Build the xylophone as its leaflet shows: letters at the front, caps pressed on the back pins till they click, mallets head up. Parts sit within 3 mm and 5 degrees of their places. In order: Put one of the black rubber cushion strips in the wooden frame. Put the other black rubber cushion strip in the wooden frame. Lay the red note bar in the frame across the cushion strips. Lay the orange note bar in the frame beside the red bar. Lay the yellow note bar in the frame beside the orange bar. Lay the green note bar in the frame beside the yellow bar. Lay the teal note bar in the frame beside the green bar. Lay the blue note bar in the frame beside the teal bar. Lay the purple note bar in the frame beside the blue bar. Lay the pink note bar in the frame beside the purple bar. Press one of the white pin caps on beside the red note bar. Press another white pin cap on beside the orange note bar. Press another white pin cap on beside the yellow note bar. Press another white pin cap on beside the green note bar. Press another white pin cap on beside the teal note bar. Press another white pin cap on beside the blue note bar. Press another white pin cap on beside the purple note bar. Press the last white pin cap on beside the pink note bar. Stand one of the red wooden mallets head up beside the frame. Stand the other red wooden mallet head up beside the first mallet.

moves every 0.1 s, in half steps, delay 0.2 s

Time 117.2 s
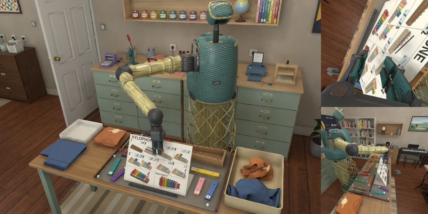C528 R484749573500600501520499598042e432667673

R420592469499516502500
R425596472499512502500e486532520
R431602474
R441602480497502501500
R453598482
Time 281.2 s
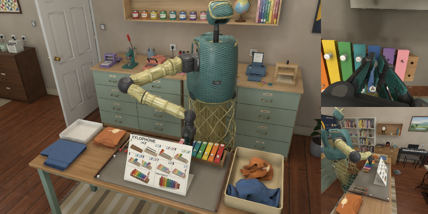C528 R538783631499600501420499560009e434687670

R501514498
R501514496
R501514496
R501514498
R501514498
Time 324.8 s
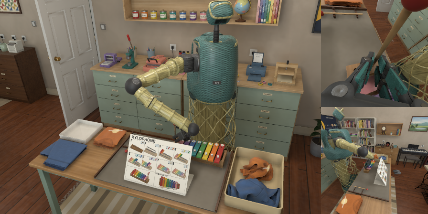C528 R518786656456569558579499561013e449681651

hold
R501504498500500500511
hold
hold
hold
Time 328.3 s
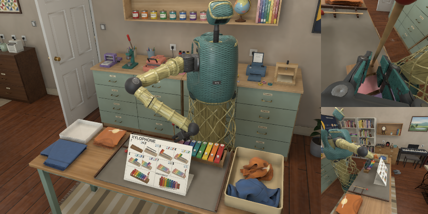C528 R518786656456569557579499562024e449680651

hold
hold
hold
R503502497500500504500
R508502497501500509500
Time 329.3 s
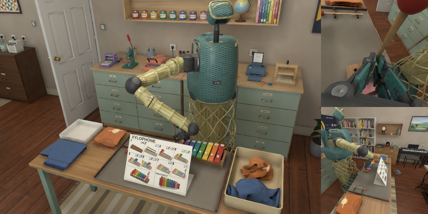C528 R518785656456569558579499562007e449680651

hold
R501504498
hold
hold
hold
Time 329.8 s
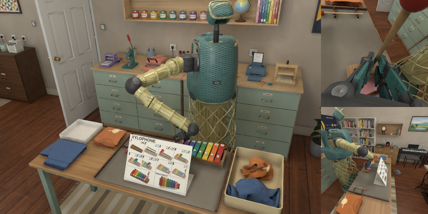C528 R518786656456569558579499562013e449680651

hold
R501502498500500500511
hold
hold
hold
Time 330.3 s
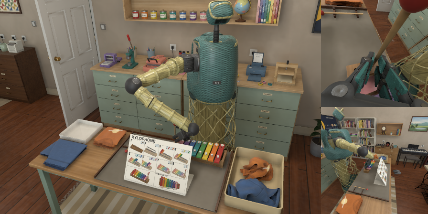C528 R518786656456569557579499562016e449680651

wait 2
R501486496e482490519
R503470493
R511466483
R521466472
R524460466500498500500
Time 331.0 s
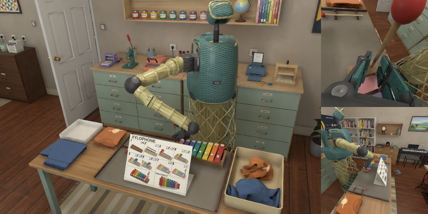C528 R518782656456569557579499562024e448679652

R519452462497494497510
R500440449491482490500
R476432433485468484500e456444549
R445442436481460478500
R420460451478456473500
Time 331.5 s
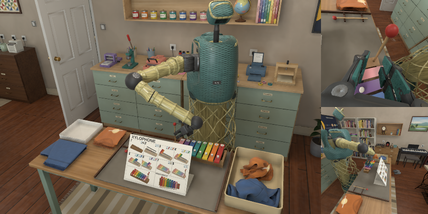C528 R522768646455573552574498567034e450670650

R410480477481454471500e401454642
R411496498484454470500e409454656
R424504510487456472500e414470664
R437508514491462473500e426494662
R445512515494466476500e433512659
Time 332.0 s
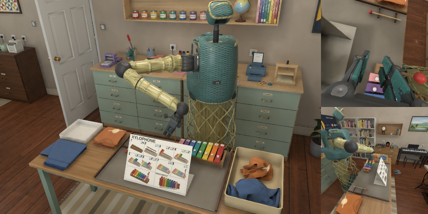C528 R501759636463591519541498591034e430659678

R447514516494468476500e442542664
R447516521497466475500e448574677
R447518522499464474500
R446520524502464473500
R442524529503460469500
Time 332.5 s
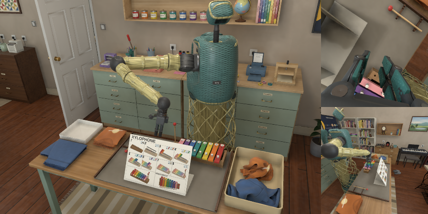C528 R485761641484599503507498600034e416663715

R436530533506454466500
R432534538512450464500e508594642
R432538543516448463500e512570609
R431542547520446465500
R430548548524444466500
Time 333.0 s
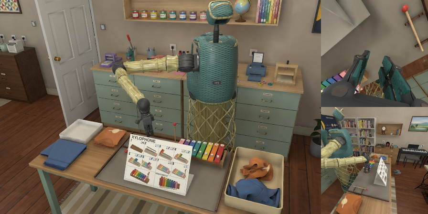C528 R468767651514599507466498594034e413685749

R431552553527444468500
R434554554530448471500
R436560555530450477500
R441562553528454483500
R453556544524462488500
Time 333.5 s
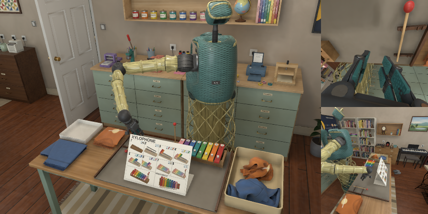C528 R448780666534585539425500566034e413684748

R469544531517474494500
R484534520513482499500
R493528512509486499500
R499520504506492500500
R504508500
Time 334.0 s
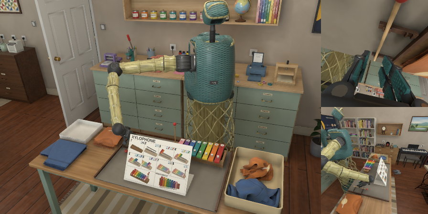C528 R435795678529571564409501541034e413676729

hold
hold
hold
R507518494497498501492
R508534495
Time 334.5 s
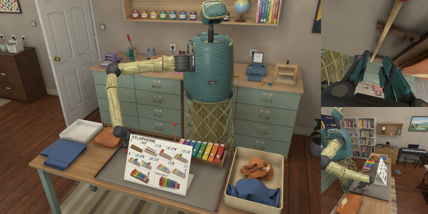C528 R434797680527569567407500537034e413675725

R506536496498500499500
R502530494
R500520496
hold
hold
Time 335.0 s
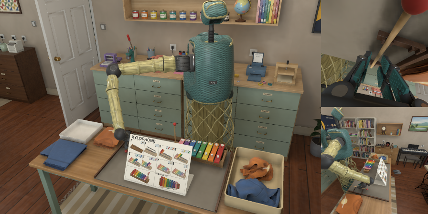C528 R435804680526570566407500537026e414675719

R501502498499500502474
hold
R500504496500500500500
R500504496
hold
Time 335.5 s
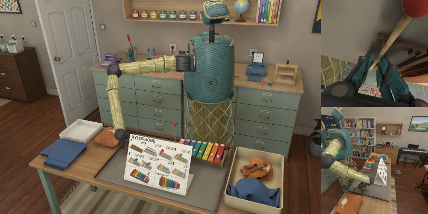C528 R435804680526571566407500537012e414675718

hold
hold
hold
R505486493
R505468493498502499500
R507442492493508502500
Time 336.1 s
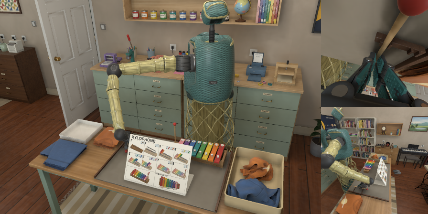C528 R435804680526571566407500537007e414675718

R512426490489516507500
R523418472481528512500e497570672
R534418455473538515500e509578662
R542422445471546521500e517574648
R556430438468552528500e521572624
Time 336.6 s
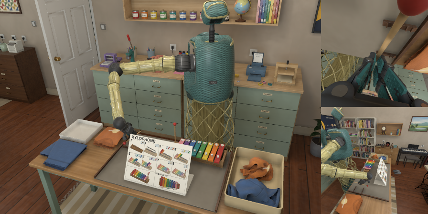C528 R438785675530580551414499551007e412682743

R568442438468554535500e522564605
R580456443469556537500e520550582
R581470450472554539500
R580480458479552539500
R576488463484548537500
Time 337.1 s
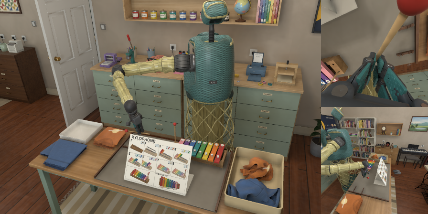C528 R455769661517598512449498586007e415692761

R570494469489542534500
R562498472492538533500
R559500475493536529500
R550500481497532525500
R542502484500528522500
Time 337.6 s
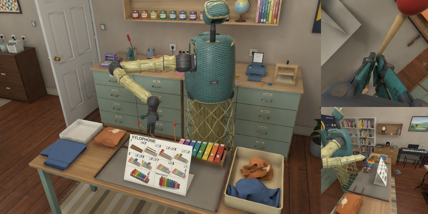C528 R474766654484599500489499599007e412679740

R540504485500526522500
R537506486502526522500
R535506488503526520500
R537508488506528519500
R543508488507528520500
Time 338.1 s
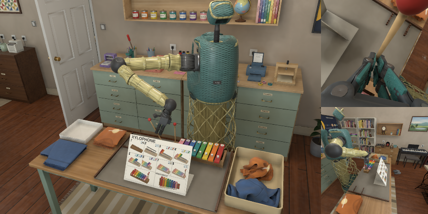C528 R488765650462592507516499599007e418663705

R554504486507526522500
R568506485508528524500
R576508486510530523500
R577510484513530522500
R565514486512526519500
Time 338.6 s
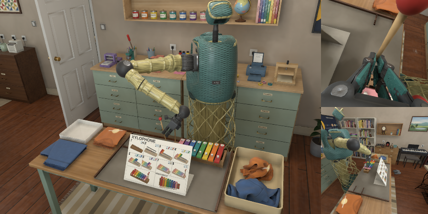C528 R502767647447581525542500591007e436656669

R551520489510520514500
R537524493505514508500
R526520493504508506500
R517512496
R505506498500502500500
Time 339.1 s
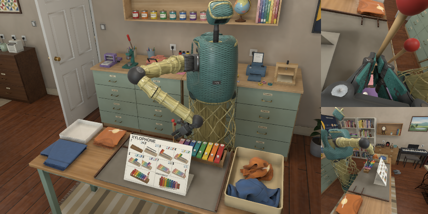C528 R516771644442570542559500581007e457660645

hold
hold
hold
R503502497
hold
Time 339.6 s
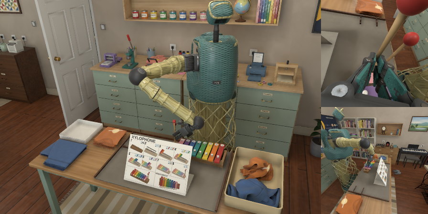C528 R517772644443570543560500580007e459661643

R501502498
hold
hold
hold
R498506499
R494510500
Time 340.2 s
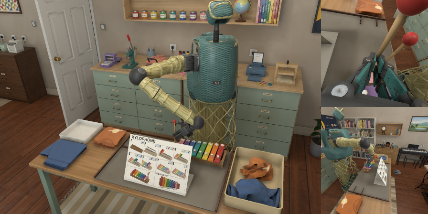C528 R517772644443570543560500580007e459661643

R492510499
R492510499
R494510500502500501500
R493510502
R492512499e478502519
